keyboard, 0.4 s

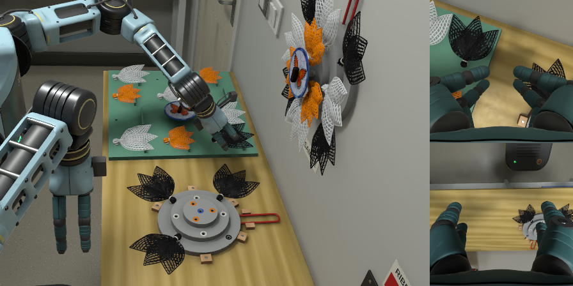R -167 625 561, 0 100 0, -16 0 99, 112, tips 19 -66 131, 19 66 131, -19 66 131, -19 -66 131. L 121 826 1069, 48 84 27, 48 0 -88, 28, tips 19 22 109, 19 -22 109, -19 -27 131, -19 27 131. Base. Camera 926, 7 62 78, 99 -11 0

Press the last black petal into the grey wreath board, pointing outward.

R> w1 L> a9 f26 w67 k1 e12 j2 x1
